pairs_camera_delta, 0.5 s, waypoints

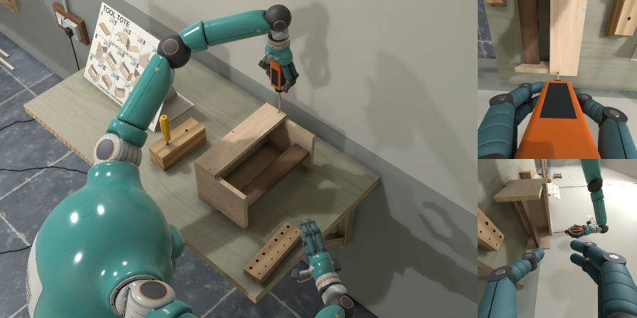R 175 191 1664, -28 -73 63, -3 -65 -76, 40, tips 0 -29 146, 12 28 147, -12 28 146. L 121 -235 1903, 6 63 77, -73 -50 47, 35, tips 0 27 144, 12 -26 146, -12 -25 145. Base. Camera 1605, -3 -65 -76

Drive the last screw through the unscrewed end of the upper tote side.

R: position x=+3 y=-2 z=+1 rotation rx=-0.2 ry=+0.0 rz=-0.4 grip=+1 thumb thumb_x=+0 thumb_y=+0 thumb_z=+0 index index_x=+0 index_y=+1 index_z=+0 middle middle_x=+0 middle_y=+0 middle_z=+0 | L: position x=+2 y=+10 z=+18 rotation rx=-1.0 ry=+0.0 rz=+0.7 grip=-15 thumb thumb_x=+0 thumb_y=-36 thumb_z=-17 index index_x=+0 index_y=+29 index_z=-11 middle middle_x=+0 middle_y=+30 middle_z=-11
